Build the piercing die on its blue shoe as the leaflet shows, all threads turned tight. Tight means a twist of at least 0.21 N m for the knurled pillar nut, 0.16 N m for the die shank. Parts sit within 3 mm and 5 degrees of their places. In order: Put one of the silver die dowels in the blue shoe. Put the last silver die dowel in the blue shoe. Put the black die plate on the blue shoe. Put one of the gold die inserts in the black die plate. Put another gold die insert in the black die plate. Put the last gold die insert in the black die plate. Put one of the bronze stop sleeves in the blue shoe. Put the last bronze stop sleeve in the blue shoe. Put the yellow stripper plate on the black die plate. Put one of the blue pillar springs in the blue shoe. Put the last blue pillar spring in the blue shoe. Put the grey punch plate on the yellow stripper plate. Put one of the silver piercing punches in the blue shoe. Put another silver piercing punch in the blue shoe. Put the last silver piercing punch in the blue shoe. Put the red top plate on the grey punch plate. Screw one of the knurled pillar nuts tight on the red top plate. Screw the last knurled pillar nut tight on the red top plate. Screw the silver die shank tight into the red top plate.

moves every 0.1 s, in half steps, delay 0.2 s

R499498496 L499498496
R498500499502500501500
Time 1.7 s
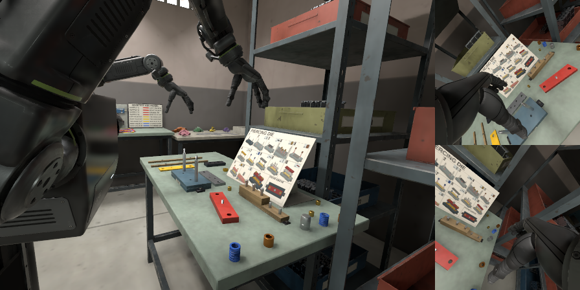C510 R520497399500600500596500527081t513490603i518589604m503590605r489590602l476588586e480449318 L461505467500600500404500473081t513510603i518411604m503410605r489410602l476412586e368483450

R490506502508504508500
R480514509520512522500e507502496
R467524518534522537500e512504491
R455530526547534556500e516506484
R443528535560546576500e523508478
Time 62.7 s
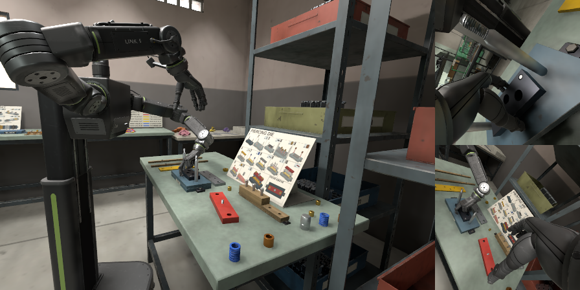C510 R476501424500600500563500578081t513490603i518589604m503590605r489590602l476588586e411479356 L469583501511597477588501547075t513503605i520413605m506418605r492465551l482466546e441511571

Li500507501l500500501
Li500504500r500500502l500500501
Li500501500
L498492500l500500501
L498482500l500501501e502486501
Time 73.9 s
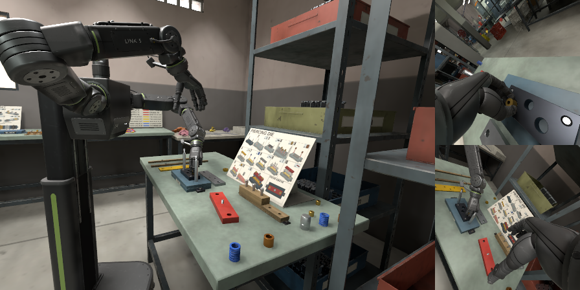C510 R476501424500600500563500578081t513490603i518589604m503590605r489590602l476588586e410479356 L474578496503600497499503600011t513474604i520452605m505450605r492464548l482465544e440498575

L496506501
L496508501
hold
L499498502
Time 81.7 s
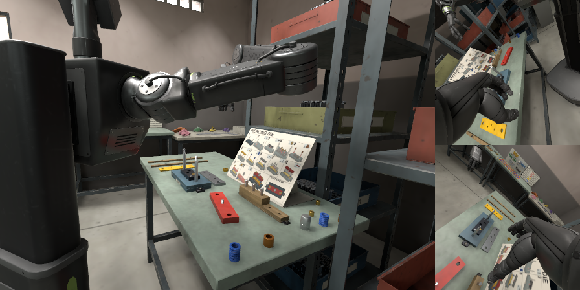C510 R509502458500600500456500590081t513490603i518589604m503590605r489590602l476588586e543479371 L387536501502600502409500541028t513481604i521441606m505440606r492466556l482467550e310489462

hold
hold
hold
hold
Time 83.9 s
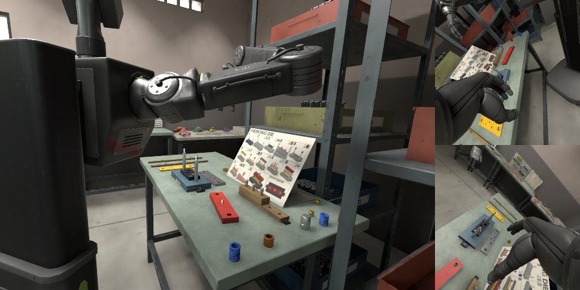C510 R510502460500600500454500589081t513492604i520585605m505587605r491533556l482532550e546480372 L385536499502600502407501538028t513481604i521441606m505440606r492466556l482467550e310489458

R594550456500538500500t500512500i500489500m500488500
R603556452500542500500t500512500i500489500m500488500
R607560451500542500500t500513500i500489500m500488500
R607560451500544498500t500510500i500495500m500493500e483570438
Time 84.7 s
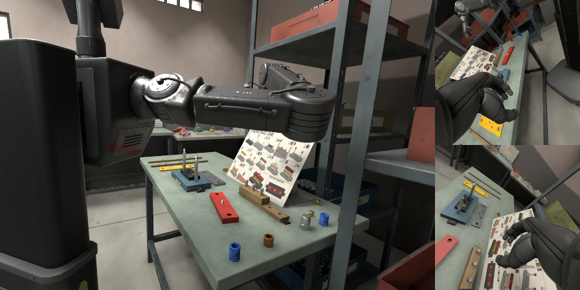C510 R541519446499600501495499600032t513517605i520561606m505562605r491533556l482533550e543504352 L385536499502600502407501538028t513481604i521441606m505440606r492466556l482467550e310489458

R611560450500544498500t500501500i500499500m500499500r500500499l500501500
R610560454500542498500t501509498i500496499m500495499r500501499l500500499
R612560460500540498500t499494501i501504501m500503501r500500501l500500501
R614560468500538498500
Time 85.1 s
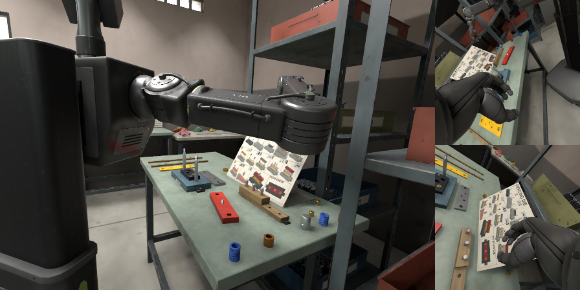C510 R560530437499600500521500598020t513524603i519556605m505557604r492533555l482533549e539507344 L385536498502600502407501538028t513481604i521441606m505440606r492466556l482467550e310488458

R616560479500534498500e507498513
R617558491500528498500
R617558508499520496500i500501500
R615560523499514496500
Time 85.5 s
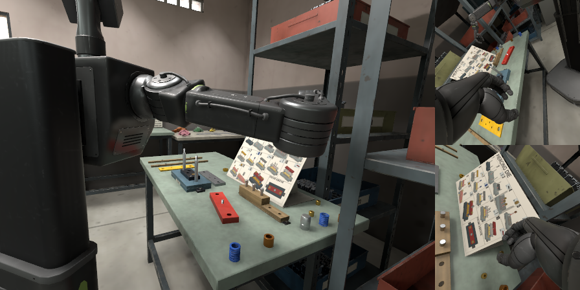C510 R579540432499600500541500591027t512519604i520559605m505559605r492533556l482533550e539507345 L385536498502600502407501538028t513481604i521441606m505440606r492466556l482467550e310489458

R604568536500510498500
R591578541
R569592545501504496500
R544606545e519484602 Le499500502
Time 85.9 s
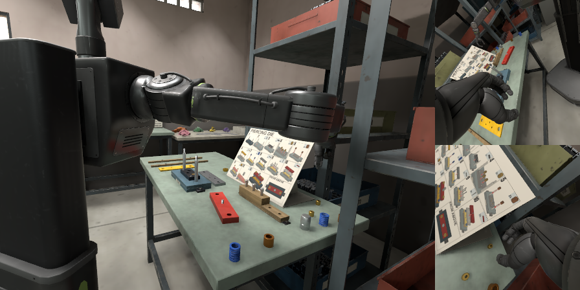C510 R598552436498600499548501588028t512519604i520560605m505560605r492533556l482533550e545500358 L385536498502600502407501538028t513481604i521441606m505440606r492466556l482467550e310489458

R521610542501504496500e512506596
R505606538
R499590529
R499570519501500498500
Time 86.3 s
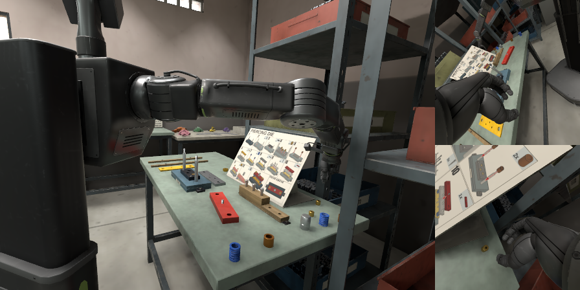C510 R605570444499600499550501587028t512519604i520560605m505560605r492533556l482533550e548499374 L385536499502600502407501538028t513481604i521441606m505440606r492466556l482467550e310489458

R498546509
R499524502
hold
hold
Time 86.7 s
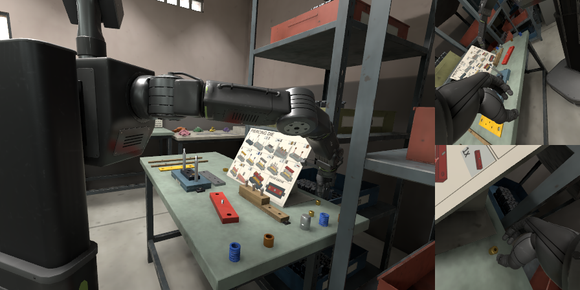C510 R605581447500600500550500587028t512519604i520560605m505560605r492533556l482533550e548503381 L385536499502600502407501538028t513481604i521441606m505440606r492466556l482467550e310489458

hold
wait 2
R496498499
R494498500
hold
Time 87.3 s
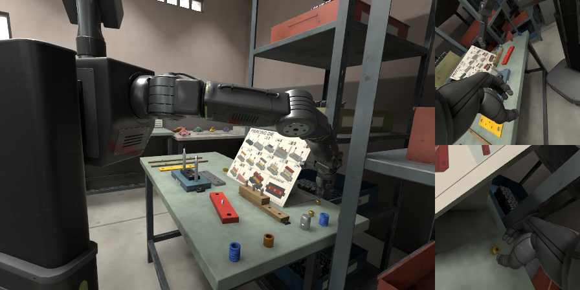C510 R605582447500600500550500587028t512519604i520560605m505560605r492533556l482533550e548503381 L385536499502600502407501538028t513481604i521441606m505440606r492466556l482467550e310489458

hold
hold
R500506500
R500516500
R500526500
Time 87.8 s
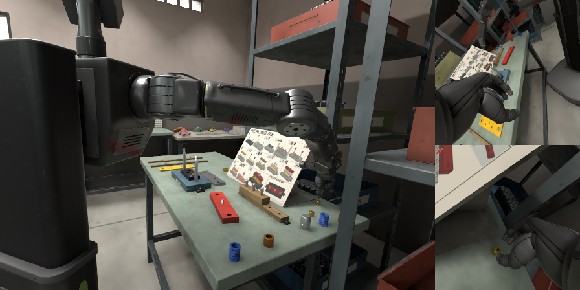C510 R605582447500600500550500587028t512519604i520560605m505560605r492533556l482533550e548503381 L385536499502600502407501538028t513481604i521441606m505440606r492466556l482467550e310489458

R498530500
R500528498
R498522499
R498512499
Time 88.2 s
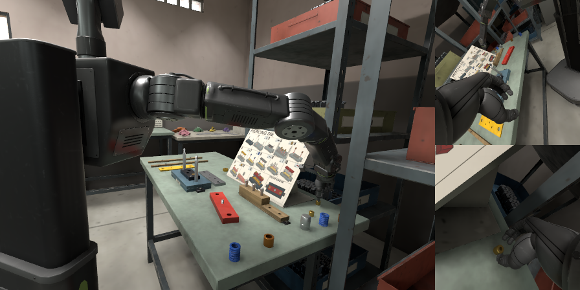C510 R605586447500600500550500587028t512519604i520560605m505560605r492533556l482533550e547506384 L385536499502600502407501538028t513481604i521441606m505440606r492466556l482467550e310489458

hold
hold
hold
Rt500504500i500495500m500495500
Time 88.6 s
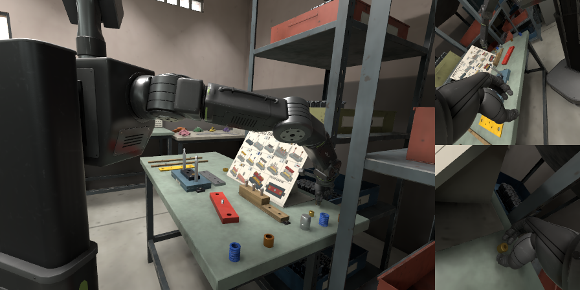C510 R605589447500600500550500587028t512519604i520560605m505560605r492533556l482533550e547507384 L385536498502600502407501538028t513481604i521441606m505440606r492466556l482467550e310489458

hold
Rt500504500i500495500
Rt500503500i500495500m500495500
Rt500503500i500495500m500495500
Rt500503500i500495500
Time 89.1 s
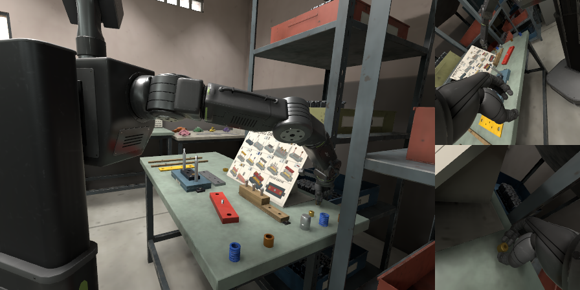C510 R605589447500600500550500587019t513523604i520554605m505554605r492533556l482533550e547507384 L385536499502600502407501538028t513481604i521441606m505440606r492466556l482467550e310489458

Rt500503500i500494500m500495500
Rt500499500i500494500m500495500
Rt500501500i499498500m500499500
Rt501506499i499498499m500499499r500500499l500500499
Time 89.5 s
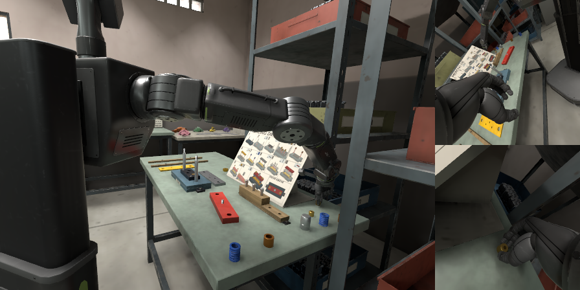C510 R605589447500600500550500587013t512524605i521549606m505549606r492533556l482533550e547507384 L385536499502600502407501538028t513481604i521441606m505440606r492466556l482467550e310489458

Rt501510497i499498498m500499498r500500497l501500498
Rt501510498
R500490498t501509498i499495499m500496499l501500498
R500476498i499494499r500500498l500500498
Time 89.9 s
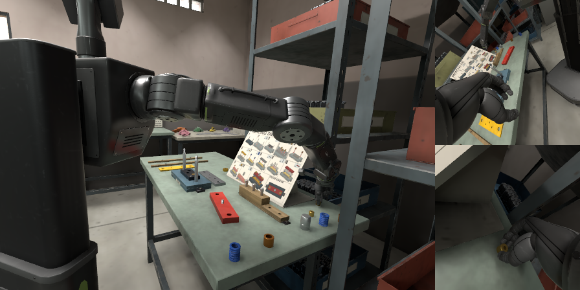C510 R605589447500600500550500587012t513525604i520550605m505550605r492533554l482533549e547507384 L385536499502600502407501538028t513481604i521441606m505440606r492466556l482467550e310489458

R498450499r500500498
R498424499
R495400497i499495498r500500498l501501498
R495382495
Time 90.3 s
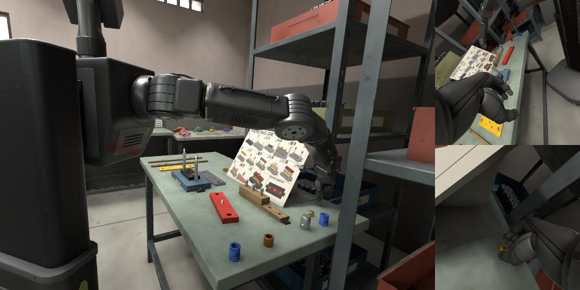C510 R605582447500600500550500587011t512525604i520549606m505549606r492533552l482533547e548503381 L385536499502600502407501538028t513481604i521441606m505440606r492466556l482467550e310489458

R494370493
R493366489r500501498l500501499
R490366486
R487368481
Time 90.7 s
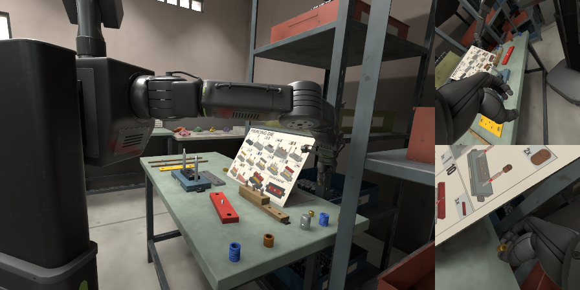C510 R605561447500600500550500587011t512525604i520549606m505549606r492534550l483534545e548497371 L385536498502600502407501538028t513481604i521441606m505440606r492466556l482467550e310489458

R477378467500498500500
R464396447
R442428440500494502500
R413468450500494502500e475532424
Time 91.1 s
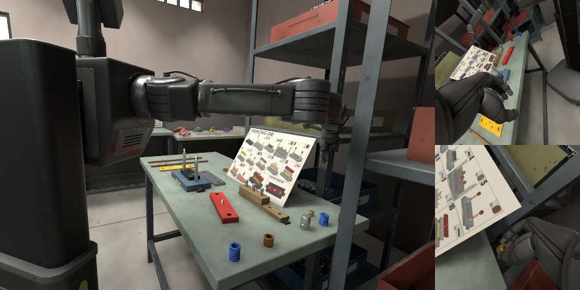C510 R601541442501600500549500587011t512525604i520549606m505549606r492534549l482535544e546497361 L385536499502600502407501538028t513481604i521441606m505440606r492466556l482467550e310489458

R391500476500492502500
R379520510498492500500
R377528537499492502500
R380530555499492502500
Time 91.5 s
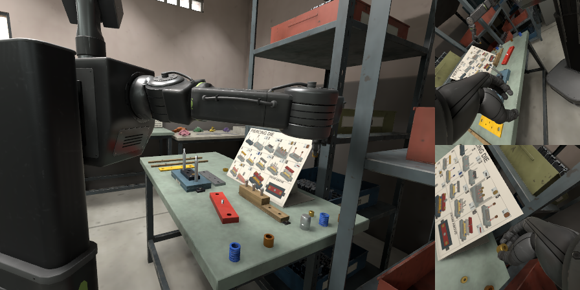C510 R586538436501600500547499588011t512525604i520549606m505549606r492534549l482535544e542502349 L385536498502600502407501538028t513481604i521441606m505440606r492466556l482467550e310489458

R382532564500492502500
R385532566500492502500
R386532565
R386530565500494502500
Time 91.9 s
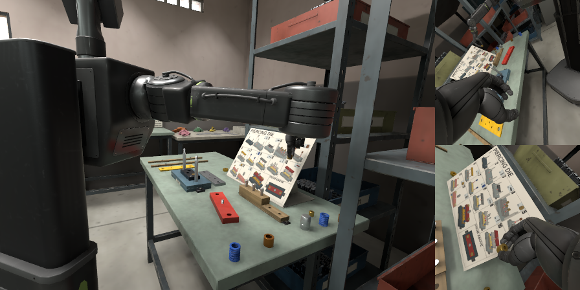C510 R566543447501600500543500590011t512525604i520549606m505549606r492534549l482535544e543500352 L385536499502600502407501538028t513481604i521441606m505440606r492466556l482467550e310489458

R386528565500494502500
R386530565500492502500
R388530565
R388528565502494501500e514478598 Le502500501
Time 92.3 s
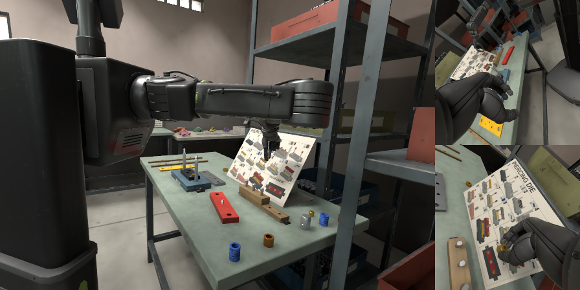C510 R547548459500600500540500592011t512525604i520549606m505549606r492534549l482535544e546497362 L385536499502600502407501538028t513481604i521441606m505440606r492466556l482467550e310489458

R388528565502494500500e508476607
R388528565502494500500e502476615
R388528565500494500500
R388528565500494502500
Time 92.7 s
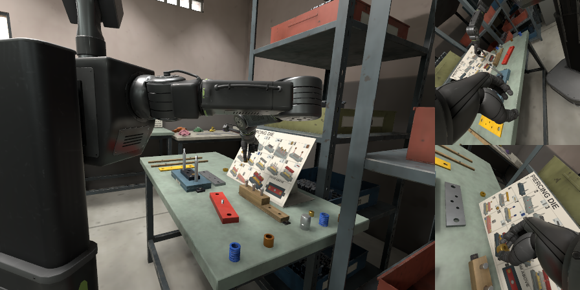C510 R528554471500600500537500593011t512525604i520549606m505549606r492534549l482535544e548494380 L385536499502600502407500538028t513481604i521441606m505440606r492466556l482467550e310489458

R388528565500494502500
R388528565500494502500e469500623
R390528563502494500500e455504627
R388528563502494500500e448508622
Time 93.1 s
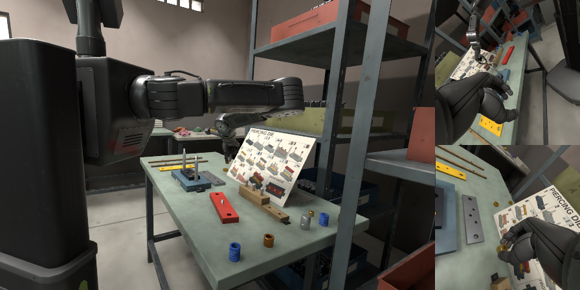C510 R509559482500600500534500594011t512525604i520549606m505549606r492534549l482535544e545493401 L385536499502600502407501538028t513481604i521441606m505440606r492466556l482467550e310489458

R390528564502494500500e439514618
R390528564500494502500e434518609
R390528564500494502500e427522605
R390530564500494502500e419528597
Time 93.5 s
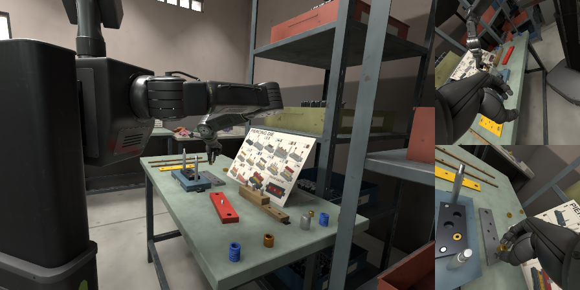C510 R490564494500600500530500595011t512525604i520549606m505549606r492534549l482535544e535494422 L385536499502600502407501538028t513481604i521441606m505440606r492466556l482467550e310489458

R395528559502494501500e418524586
R408526554502494500500
R430528540
R459532525
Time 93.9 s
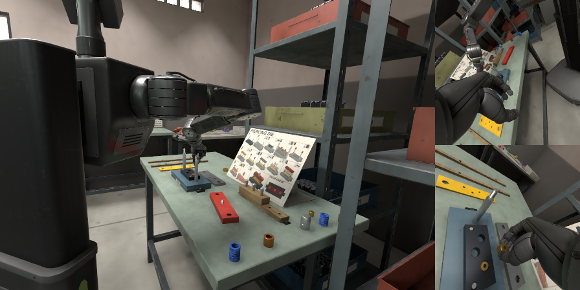C510 R472569505500600500527500596011t512525604i520549606m505549606r492534549l482535544e522498437 L385536499502600502407501538028t513481604i521441606m505440606r492466556l482467550e310489458

R480530509
R494520501
hold
hold
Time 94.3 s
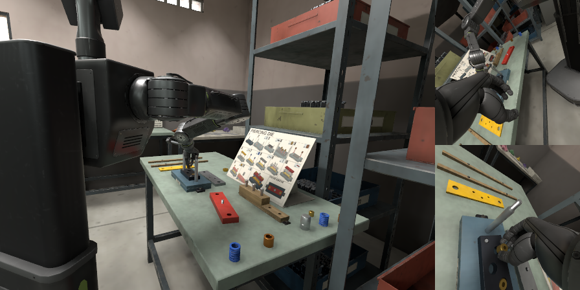C510 R466574509500600500526500596011t512525604i520549606m505549606r492534549l482535544e516502442 L385536499502600502407501538028t513481604i521441606m505440606r492466556l482467550e310489458

R501498498
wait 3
R503498497
R505498497
hold
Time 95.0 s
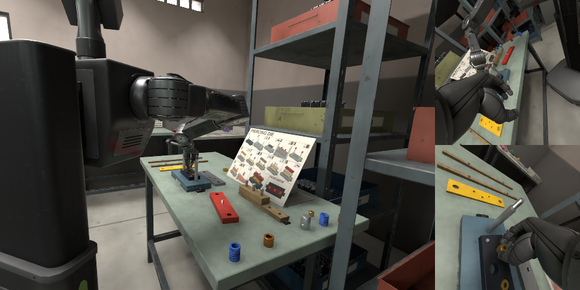C510 R467575509500600500526500596011t512525604i520549606m505549606r492534549l482535544e516502442 L385536499502600502407501538028t513481604i521441606m505440606r492466556l482467550e310489458

hold
hold
hold
R502502500t502508498m500496497r500501499l500500499
R502506501
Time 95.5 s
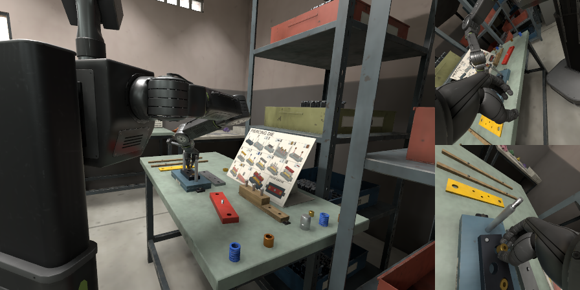C510 R467575508500600500526500597011t512525604i520549606m505549606r492534549l482535544e517502441 L385536499502600502407501538028t513481604i521441606m505440606r492466556l482467550e310489458

R502510501501500498500
R502510501
R502508500
R501506498
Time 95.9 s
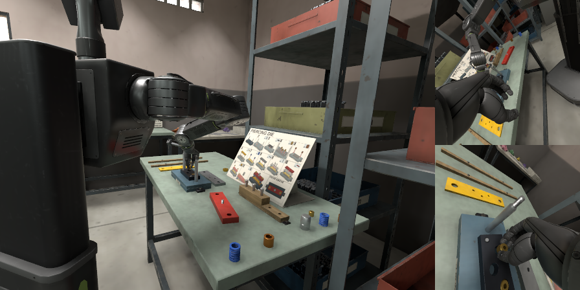C510 R467576509501600500526499597011t513525604i520549606m506549604r492535548l482535544e516503442 L385536499502600502407501538028t513481604i521441606m505440606r492466556l482467550e310489458

hold
R500504498
R500504498
R501504498
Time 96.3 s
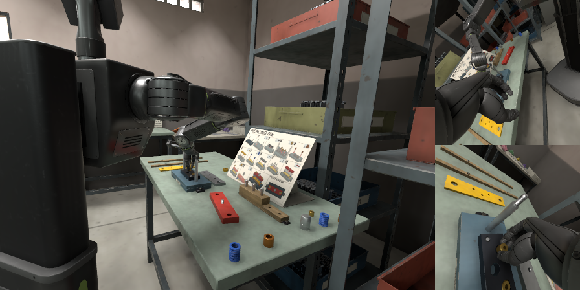C510 R467577509501600501526499596011t513525604i520549606m506549604r492535548l482535544e516504442 L385536499502600502407501538028t513481604i521441606m505440606r492466556l482467550e310489458

R501504498t500508498m499497500
R501504498
R501504498
R501504498
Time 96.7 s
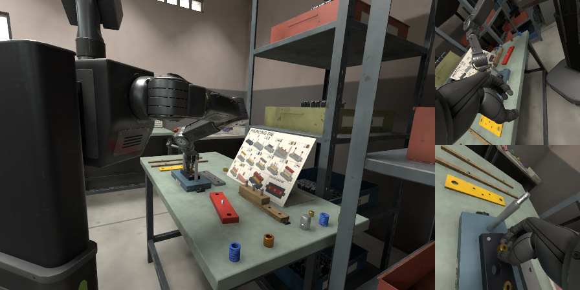C510 R467578509501600501526499596011t513525604i520549606m505549605r492535548l482535544e516505442 L385536499502600502407501538028t513481604i521441606m505440606r492466556l482467550e310489458

R501504498
hold
hold
R501498498
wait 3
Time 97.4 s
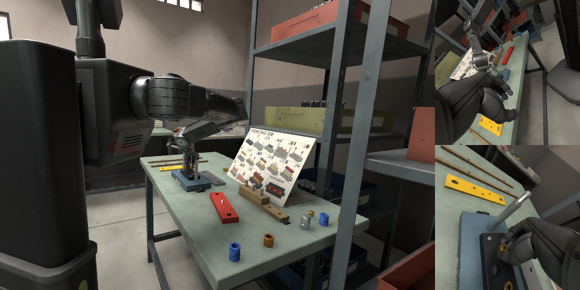C510 R467579509501600501526499596011t513525604i520549606m505549605r492535548l482535544e516505442 L385536499502600502407501538028t513481604i521441606m505440606r492466556l482467550e310489458

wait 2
Rt500504499i499498499m500498499
Rt500499500i500499500m500499500
Ri500501500m500501500
Rt500499500i500502500m500502500
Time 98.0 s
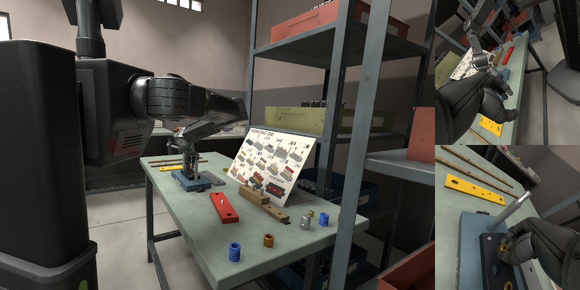C510 R467578509501600501526499596012t513524605i520549606m505549605r492535548l482535544e516505442 L385536499502600502407501538028t513481604i521441606m505440606r492466556l482467550e310489458

Rt500498500i500503500m500503500
Rt500497500i500503500m500503500
Rt500493500i500509500m500509500r500500502l500499502
Rt500496500l500499503
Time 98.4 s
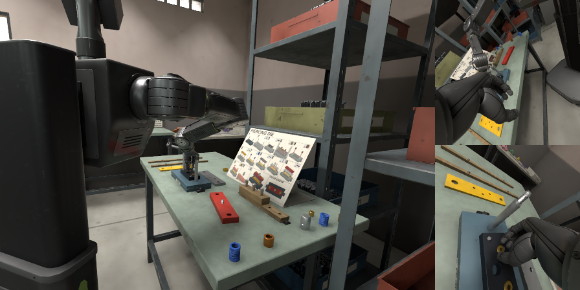C510 R467578509501600501526499596017t513522605i520552606m505552606r492535548l482535544e516505442 L385536499502600502407501538028t513481604i521441606m505440606r492466556l482467550e310489458

Rt500499500r500499505
Rl501498503
Rr500500502
Rr500500502l501499502
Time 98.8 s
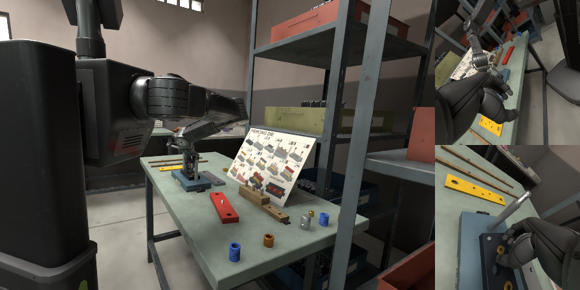C510 R467578509501600501526499596028t513519605i520560606m505559606r492534552l482533547e516505442 L385536499502600502407501538028t513481604i521441606m505440606r492466556l482467550e310489458

hold
Rl500500501
Rr500500502
R501500498l500500501
R503488497
R505468495l500501501
R525456485500502500500
R558460469500506500500
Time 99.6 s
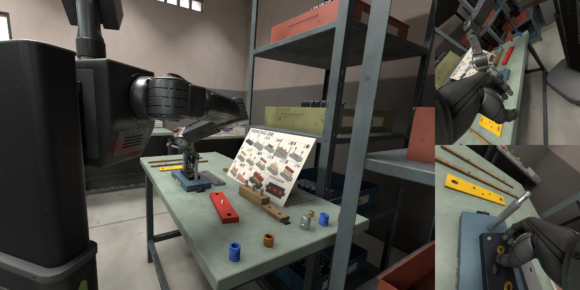C510 R467578509501600501526499596028t513519605i520560606m505560606r492534555l482532549e516504442 L385536499502600502407501538028t513481604i521441606m505440606r492466556l482467550e310489458

R589472453500510500500e565476447
R608482444500512500500e574476432
R615488440498514500500
R617490440498514500500
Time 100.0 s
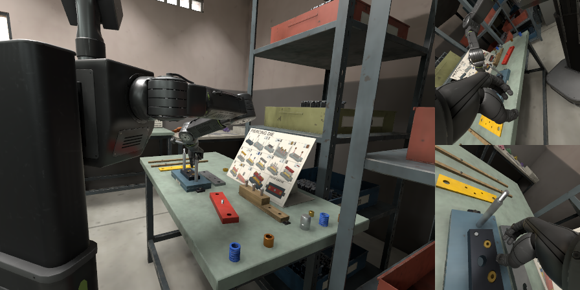C510 R477572504501600501530499595028t513519605i520560606m505560606r492534556l482533550e526500433 L385536499502600502407501538028t513481604i521441606m505440606r492466556l482467550e310490458

R617490440498514500500
R616492438500514500500m501500500e559492407
R616492436500514500500e553488406
R616492436500514500500
